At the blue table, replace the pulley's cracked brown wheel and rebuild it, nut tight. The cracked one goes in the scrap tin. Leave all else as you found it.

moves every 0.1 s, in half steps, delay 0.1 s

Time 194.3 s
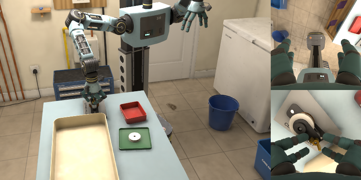C531 R447699541500600500579500438027t519478609i519521609m481521609r481478609e421606602 L579611591500600500417500445112t519566631i519434631m481434631r481566631e588575665

R499498503500664500500
R499498503500664500500e519478490
R501498502500664500500
R502498503500666500500
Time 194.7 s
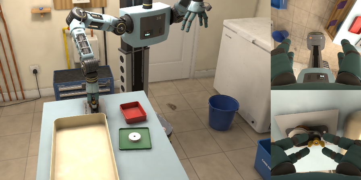C531 R447699541500600500501500400027t519478609i519521609m481521609r481478609e423603601 L579611591500600500417500445112t519566631i519434631m481434631r481566631e588575665

R502498503500666500500e527474487
R499496503498666501500
R501498502498650501500t500505500i500495500m500495500r500505500e533470485
R501498502498606501500
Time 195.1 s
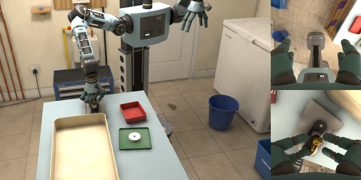C531 R447699541500600500422500437027t519478609i519521609m481521609r481478609e427598599 L579611591500600500417500445112t519566631i519434631m481434631r481566631e588576665

Rt500505500i500495500
R501498504499524498500t500505500i500495500m500495500r500505500
Rt500505500i500495500m500496500r500504500
Rt500505500i500495500m500496500r500504500
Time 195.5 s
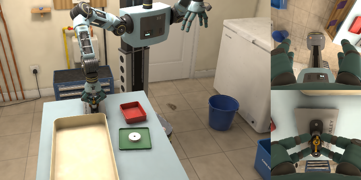C531 R447699541500600500403500477017t519483609i519516609m481517609r481483609e430596598 L579611591500600500417500445112t519566631i519434631m481434631r481566631e588575665

R499498503500500500500t500505500i500495500m500496500r500504500
Rt500505500i500495500m500496500r500504500
Rt500505500i500499500m500496501r500504501
R501498502500496500500t500505500i500501500m500496501r500504501
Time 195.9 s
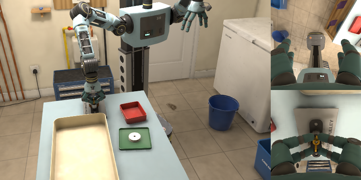C531 R447699541500600500402500479004t519490609i519511609m481511609r481488609e430596598 L578611591500600500417500445112t519566631i519434631m481434631r481566631e588575665

R502496503500460500500t500504500m500495500r500505500
R501496502500410500500t500499500m500495500r500501500e483518507
R499498503500370500500t500501498i500494496m500497497r500503497
R499498503498348501500t500504496i500490494m500494494r500507494
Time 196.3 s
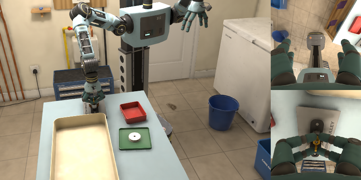C531 R447699541500600500407500462002t519494609i519513610m481507610r481491610e429597599 L579611591500600500417500445112t519566631i519434631m481434631r481566631e588576665

R501498502498340501500t500506495i500488492m500492492r500510492e474532508
R502496503498336501500
R502496503500336500500
R502496503500334500500e480530506
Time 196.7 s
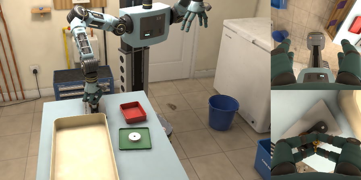C531 R446700541500600500466500406000t519495608i519510609m481506608r481492608e424601601 L578611591500600500417500445112t519566631i519434631m481434631r481566631e588576665

R502496503500334500500
R502496503498334501500
R502496503498336501500e489520502
R503496505499336503500
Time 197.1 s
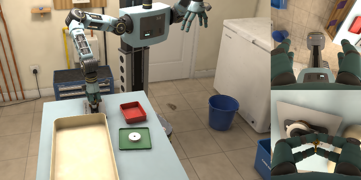C531 R446700541501600500553499415000t519495608i519510609m481506608r481492608e421605602 L578611591500600500417500445112t519566631i519434631m481434631r481566631e588576665

R503496505499336503500
R503496505499338503500
R503496505500376500500
R503496505500424500500t500504497i500492494m500494495r500507494
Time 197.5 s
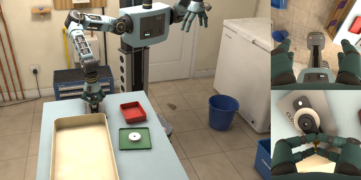C531 R446699541500600500599500488000t519495608i519509608m481506608r481492608e420607603 L578611591500600501417500445112t519566631i519434631m481434631r481566631e588575665

Rt500502499i500497498m500497498r500503498
R503496505500486500500t500499500i500501500m500501500r500499500
Rt500497500i500503500m500503500r500497500
R502496506500502500500t500495500i500505500m500505500r500496500
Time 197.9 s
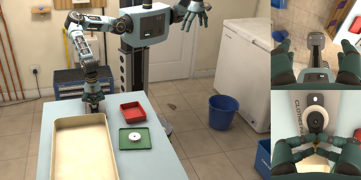C531 R447699541500600500598500521000t519494608i519510609m481506608r481490609e419609603 L578611591500600500417500445112t519566631i519434631m481434631r481566631e588575665

R501498504500540500500t500488499i500514499m500514500r500487499
R501498504498590501500t500485500i500510500r500486499e509492492
R499498503500630500500t500490500i500506500r500491499
R499498503500652500500t500496501m500505500r500498500
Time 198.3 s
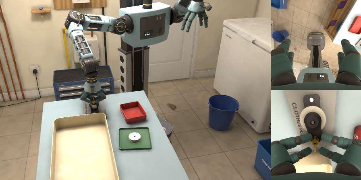C531 R447699541501600500599499512016t519486608i519518609m481514609r481483609e419608603 L579611591500600500417500445112t519566631i519434631m481434631r481566631e588576665

R501498502500660500500
R499498503500664500500t500500501e513484491
R499498503500666500500
R499498503500666500500
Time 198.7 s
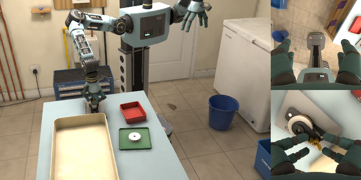C531 R447699541500600500570500429026t519479609i519521609m481521609r481478609e421606602 L579611591500600500417500445112t519566631i519434631m481434631r481566631e588576665

R502498503500664500500e518480491
R499498503500664500500
R501498502500664500500
R499498503500664500500e526472488
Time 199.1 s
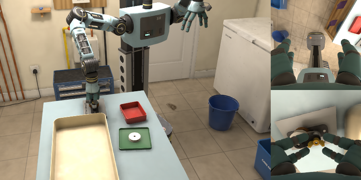C531 R447699541500600500488500401027t519478609i519521609m481522609r481478609e424602601 L579611591500600500417500445112t519566631i519434631m481434631r481566631e588576665

R501498504500664500500
R499496503498662501500t500504500i500497500m500497500r500503500
R502496503498626501500t500505500i500495500m500495500r500505500
R501498502497578499500t500505500
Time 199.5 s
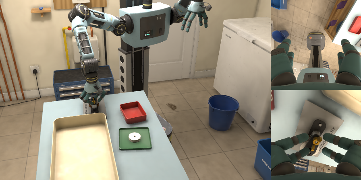C531 R447699541500600500415500447025t519479609i519521609m481521609r481478609e428598599 L578611591500600500417500445112t519566631i519434631m481434631r481566631e588576665

Rt500505500i500495501m500496501r500505501
Rt500505500i500495501m500496501r500505501
Rt500505500i500495500m500495500r500505500
Rt500505500i500495500m500495500r500505500
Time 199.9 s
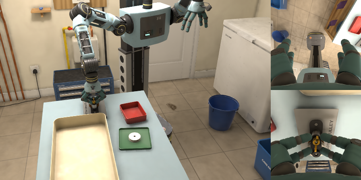C531 R447699541500600499402500479013t519486609i519515609m481516609r481484609e429596599 L579611591500600500417500445112t519566631i519434631m481434631r481566631e588576665

Rt500505500i500495500m500495500r500505500
Rt500505500i500495500m500495500r500505500
R502498503500496500500t500505500i500500499m500495500r500505500
R502498503500460500500t500504500m500495500r500500499e496508498
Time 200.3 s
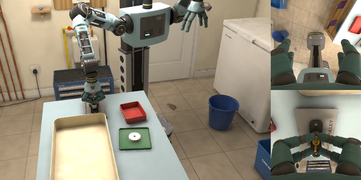C531 R447699541500600499402500479002t519492609i519510610m481510609r481490609e429596599 L578611591500600500417500445112t519566631i519434631m481434631r481566631e588576665

R501498504501410502500t500500499i500499499m500497500r500501499
R499498503501370502500t500501498i500493497m500497497r500504497
R499498503500348500500t500503496i500489493m500494494r500509493e472532509
R501498504500340500500t500506495i500488492m500492492r500511492
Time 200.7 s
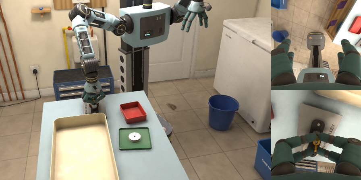C531 R447699541500600500416500445001t519494609i519511609m481507609r481490610e427598600 L579611591500600500417500445112t519566631i519434631m481434631r481566631e588576665

R502496503500336500500
R502496503500336500500m500492494e479528509
R502496503500336500500
R502496503500336500500
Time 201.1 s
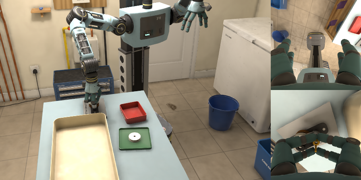C531 R447699541500600500488500401000t519495608i519509609m481507608r481492608e423603601 L578611591500600500417500445112t519566631i519434631m481434631r481566631e588576665

R502496503500334500500
R502496503500334500500e489520502
R502496503500334500500
R502496503498336501500
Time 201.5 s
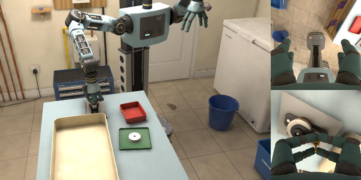C531 R446699541500600500570500429000t519495608i519509609m481506608r481492608e421606603 L578611591500600500417500445112t519566631i519434631m481434631r481566631e588576665

R502496503498338501500
R502496503498376501500
R503496505500424500500t500504497i500492494m500494495r500508494
Rt500502499i500496498m500497498r500503498
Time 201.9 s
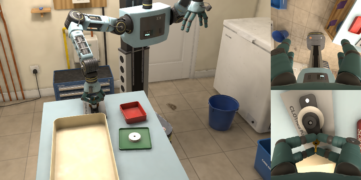C531 R446699541500600500600500506000t519495608i519509609m481506608r481492609e419608603 L578611591500600501417500445112t519566631i519434631m481434631r481566631e588576665

R503496505500486500500t500499500i500501500m500501500r500499500
Rt500497500i500503500m500503500r500497500
R502496503500502500500t500496500i500505500m500505500r500496500
R502498503500540500500t500488499i500514499m500514500r500487499
